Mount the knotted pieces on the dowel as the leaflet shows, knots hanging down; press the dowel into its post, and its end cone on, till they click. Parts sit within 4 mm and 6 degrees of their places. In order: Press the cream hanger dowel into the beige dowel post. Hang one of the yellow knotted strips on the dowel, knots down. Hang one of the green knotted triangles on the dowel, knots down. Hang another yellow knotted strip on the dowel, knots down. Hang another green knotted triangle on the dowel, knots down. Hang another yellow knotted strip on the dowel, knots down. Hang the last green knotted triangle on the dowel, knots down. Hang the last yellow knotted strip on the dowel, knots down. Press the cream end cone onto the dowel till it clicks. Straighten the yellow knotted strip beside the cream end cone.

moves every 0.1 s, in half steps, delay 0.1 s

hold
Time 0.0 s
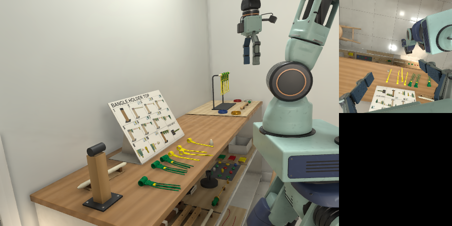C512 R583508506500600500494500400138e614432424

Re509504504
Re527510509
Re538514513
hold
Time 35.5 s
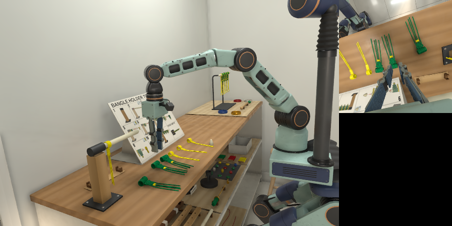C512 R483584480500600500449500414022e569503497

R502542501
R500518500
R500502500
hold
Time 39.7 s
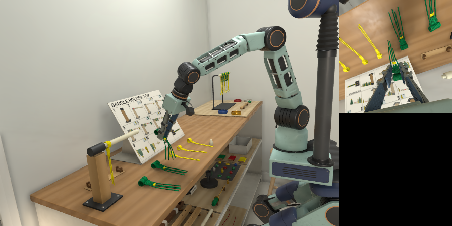C512 R488569494452582531442496418024e602483496

R470492488533492546500
R470498488533492546500
R469500485533494546500
R468498483532494548500
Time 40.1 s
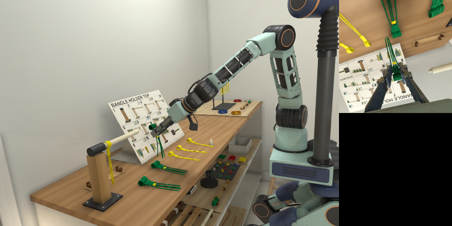C512 R482567491427552543448498415024e603486485

R468498474530492543500
R468498463524492536500
R475498466516496524500e480544438
R488500482506498511500
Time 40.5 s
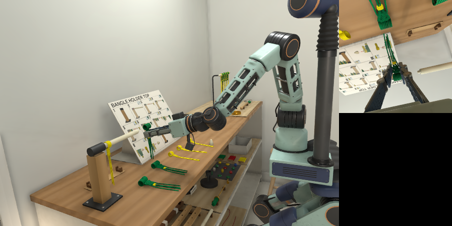C512 R475567484414519547452500412024e598496469

hold
R501500503
hold
hold
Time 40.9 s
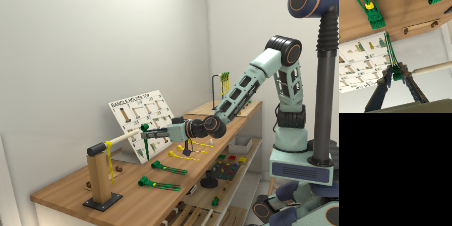C512 R475567484413517546453500412024e598496468

hold
hold
hold
hold
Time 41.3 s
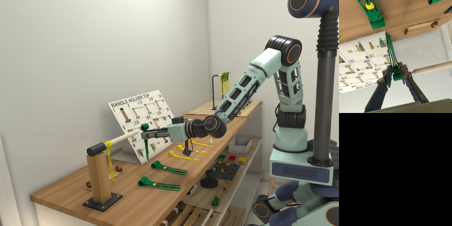C512 R475567484413518546453500412024e598496468

hold
hold
hold
hold
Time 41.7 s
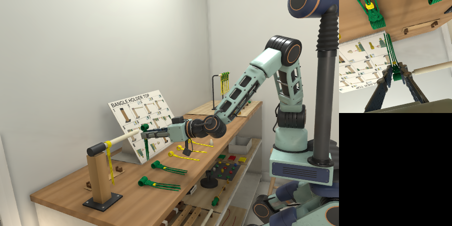C512 R475567484413518546453500412024e598496468

hold
hold
hold
hold
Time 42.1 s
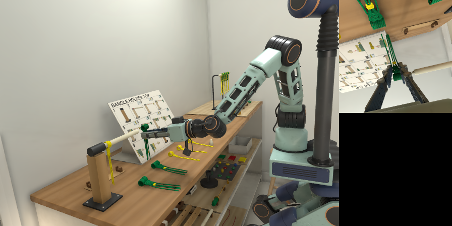C512 R475567484413518546453500412024e598496468

hold
hold
hold
hold
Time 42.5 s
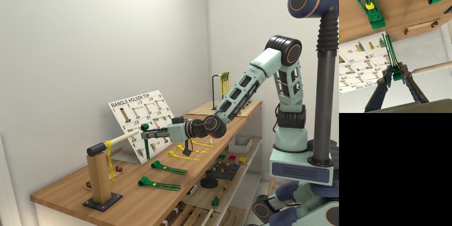C512 R475567484413518546453500412024e598496468

hold
hold
hold
hold
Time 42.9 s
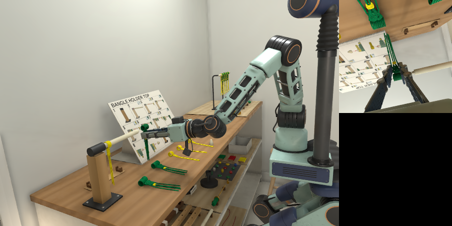C512 R475567484413518546453500412024e598496468

hold
hold
hold
hold
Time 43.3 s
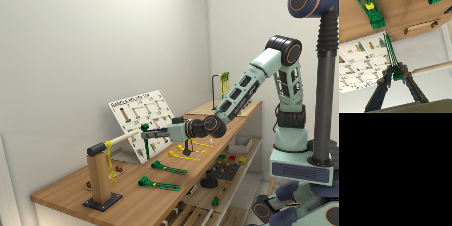C512 R475567484413518546453500412024e598496468

hold
hold
R492500482
R484502465
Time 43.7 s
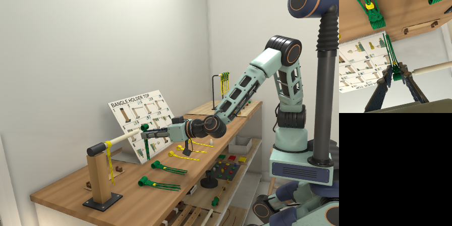C512 R474567484413518546453500412024e598497467

R483502463
R484500470
R486500470
R484502470
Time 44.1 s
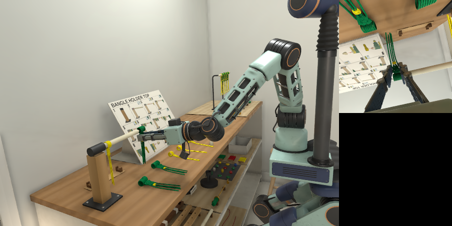C512 R471567475413518547453500412024e596500464

R477500460
R471498449
R466500436
R461500432
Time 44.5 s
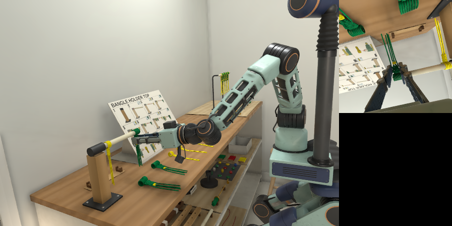C512 R466567466413518547452500412024e592506460

R460500429
R460500429
R465500442
R473500456
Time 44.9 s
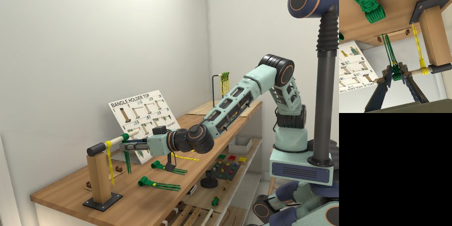C512 R457567451414518547452500412024e585515456

R481502466
R485502474
R489502480
R489502485
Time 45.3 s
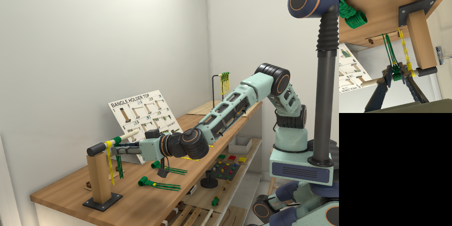C512 R453566444413517547452500412024e582520454

R495504491
R497504497
hold
hold
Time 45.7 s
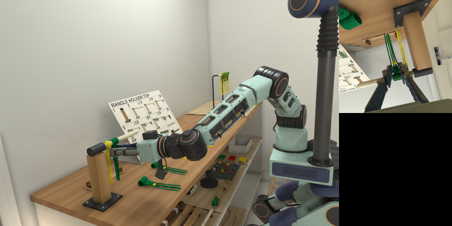C512 R452566443413517547453499412024e581521454

hold
hold
R500504500501500498518
hold
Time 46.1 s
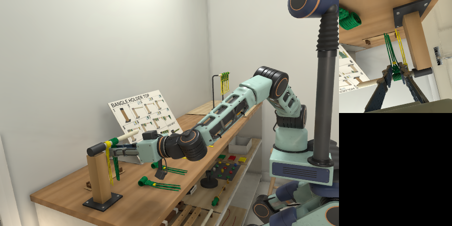C512 R452566443413517546453499412024e581521454

hold
hold
hold
hold
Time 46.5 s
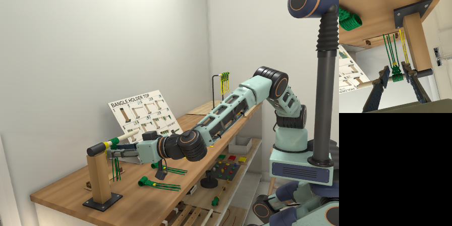C512 R452567443413517547453500412042e581521454

hold
R501498503
R506498502
R522496494
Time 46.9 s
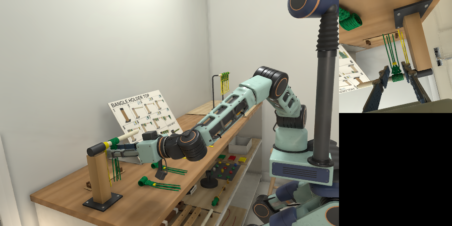C512 R453567443413518547453500412042e582521454

R540492482
R562488480496500494500
R574490494491502485500
R567496537484502472500
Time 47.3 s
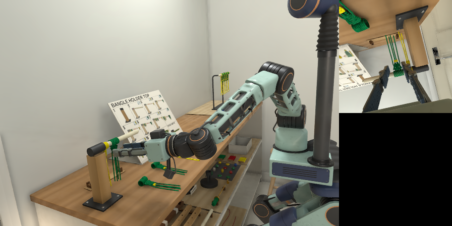C512 R463565440414521546453500412042e589512455

R553506576476502458500
R546508599472502452500
R544508596473502450500
R544508596473502450500
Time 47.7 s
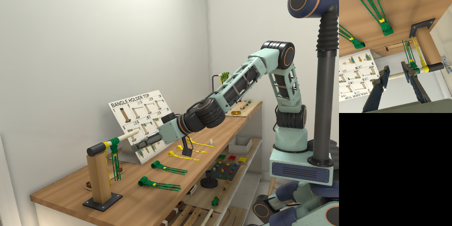C512 R475566456425552540452499412042e594494476

R544508598471502449500
R544508598471502449500
R544508596471502449500
R545508595471502449500
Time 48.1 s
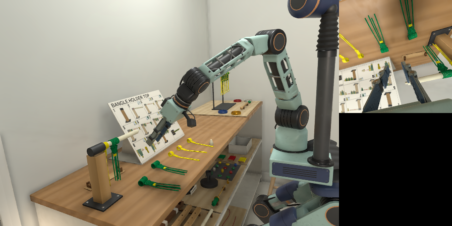C512 R486568479454585526451500413042e595486495

R544508596471502449500
R544512596471500449500
R544520592472500452500
R536550575477500462500
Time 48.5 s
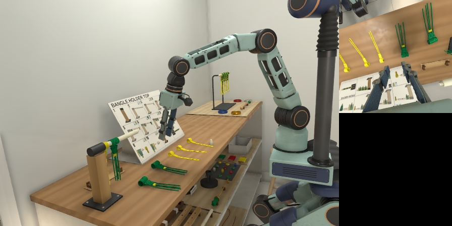C512 R494570497483598509451500413042e589487507

R523576553485500474500
R513580527494500484500
R503564508
R500534500
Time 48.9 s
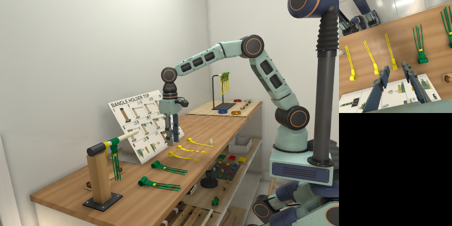C512 R498586506500600500451500413042e582491511

hold
hold
hold
hold
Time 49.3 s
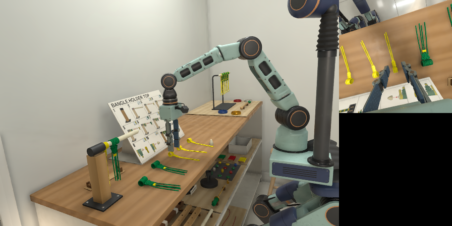C512 R498588506500600500451500413042e581491511

R502514510500500500485
R505530515
R504540512500502500500
R502538505
R501532503
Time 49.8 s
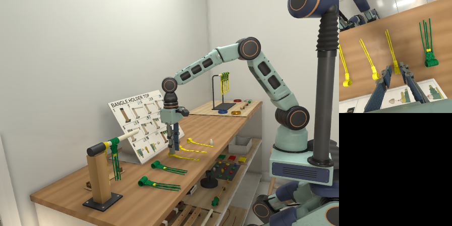C512 R499594508500600500450500413027e580492512

R501522503
R500512500
hold
hold
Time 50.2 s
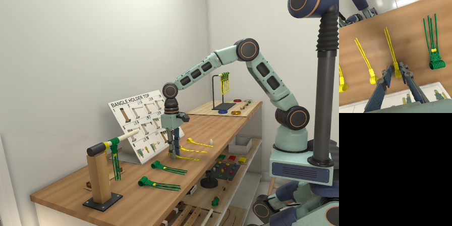C512 R499598509500600500450500413027e579493512

R500502500500500500490
R500502500500500500490
R500502500500500500474
hold
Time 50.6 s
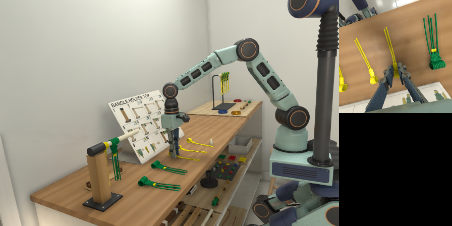C512 R499598509500600500450500413016e579493512

hold
hold
R500484500
R498458499503500503500
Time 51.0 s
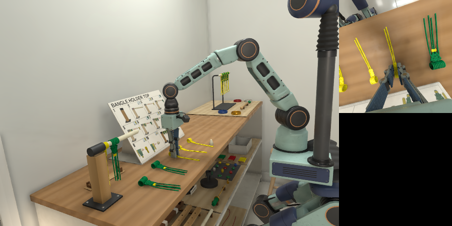C512 R499596509500600500450500413013e579492512

R495428496508500516500
R490408492517498531500
R488406488526498541500
R483418484528500546500
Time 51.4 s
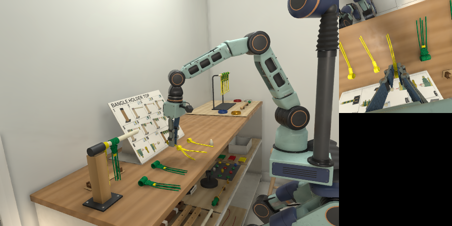C512 R497579507480597511451500413013e594484509

R476436479528500546500
R470454474527500546500
R464470468527500546500
R461482462528498548500
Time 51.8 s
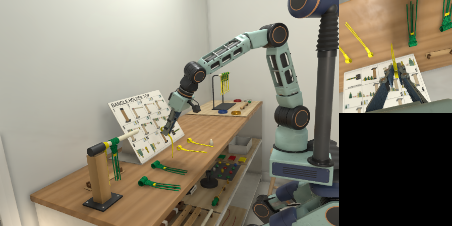C512 R491568502448581529451500413013e605481504

R459490459528498548500
R457496456526498548500
R456498456528500548500
R455498451528500548500
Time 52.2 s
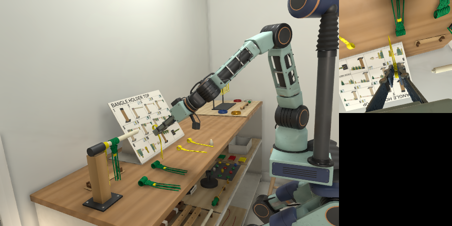C512 R482567493425551542452500412013e602484494

R455498447525498543500
R462498450519498534500
R473498461512498522500e475534446
hold
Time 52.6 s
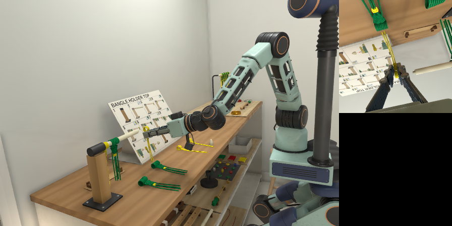C512 R475566482415525546453500412013e594492479

R499500497501500503500
R501500503
hold
hold
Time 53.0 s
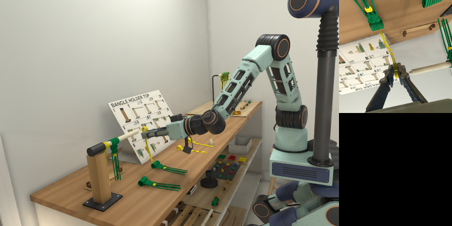C512 R474566482414523546453500412013e594493478

hold
hold
hold
hold
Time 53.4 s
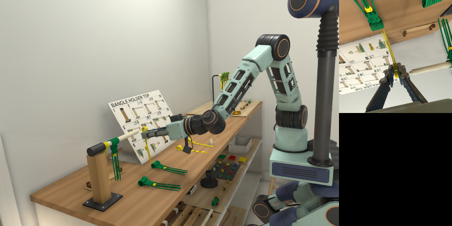C512 R474566482414523546453500412013e593493478

hold
R499500497
R490498483
R481496468
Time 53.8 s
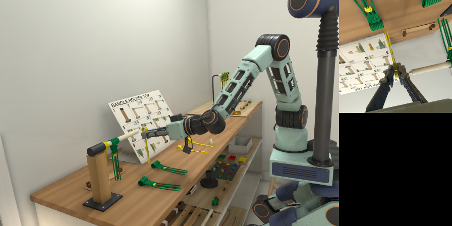C512 R474566480414523546453500412013e593493478

R480496464
R483496467
R486498470
R484500472
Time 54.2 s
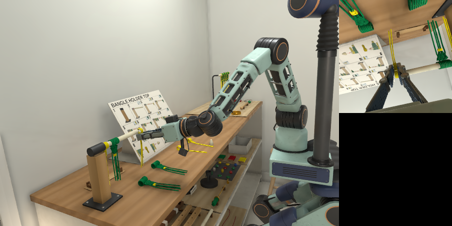C512 R470565473415523546452500412013e590496475

R477500462
R467500439
R458502409
R450504386
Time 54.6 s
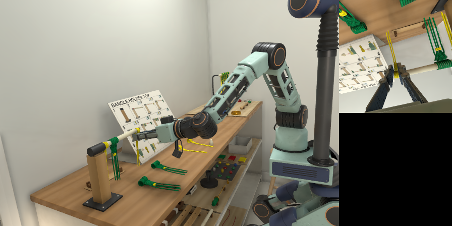C512 R464565463415524547451498413012e586502470

R464502440
R474502452
R481502462
R486502470
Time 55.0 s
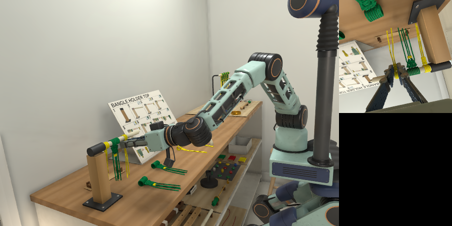C512 R458565452415523547452500412013e581510465

R490504476
R491504481500498500500
R495504487
hold
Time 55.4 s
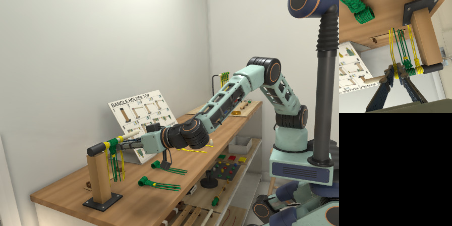C512 R456565449414523546452500412013e580512463

hold
hold
hold
R501504498500500500510
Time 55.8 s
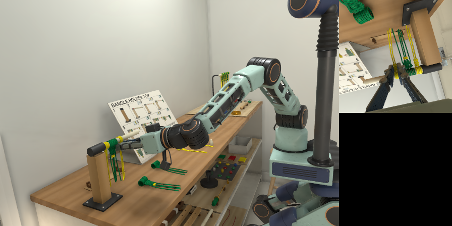C512 R456565449414523546452500412013e580512463

R501504498500500500509
hold
hold
hold
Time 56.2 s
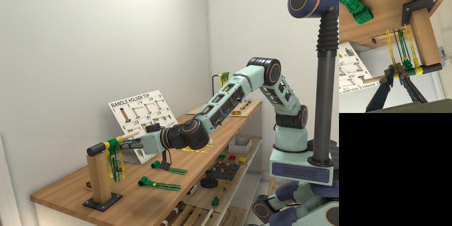C512 R456565449414523546452500412013e580512463

hold
hold
hold
hold
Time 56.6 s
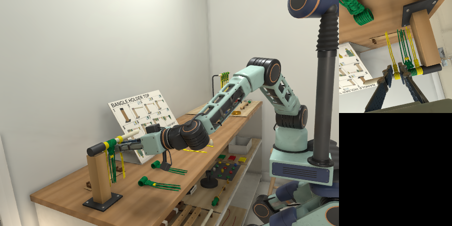C512 R456565449414523546452500412022e580512463

R503500503
R506498502
R518494492
R536490482
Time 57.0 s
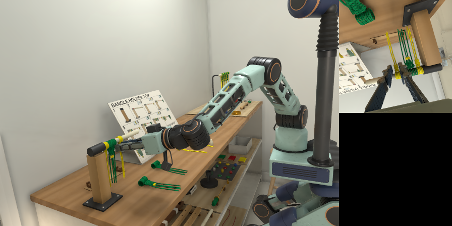C512 R457565448414523546453500412022e581511463

R553486472498500495500
R560488471496500488500
R547494481489498474500
R526506496482496460500
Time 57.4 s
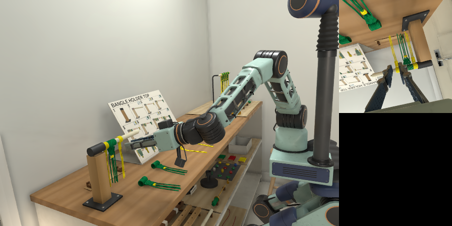C512 R469563443416533544454501411022e587504466

R512510507479496452500
R508512506477496451500
R508512506477496451500
R508512506477496451500
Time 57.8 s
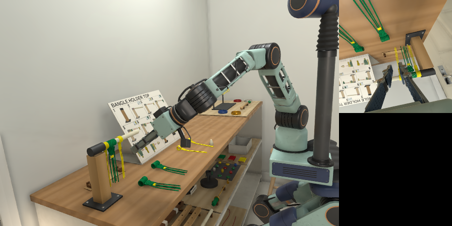C512 R472565444433566534457503410022e583500477

R508512506477494451500
R508512508477494451500
R508512508478494450500
R508514506477494451500
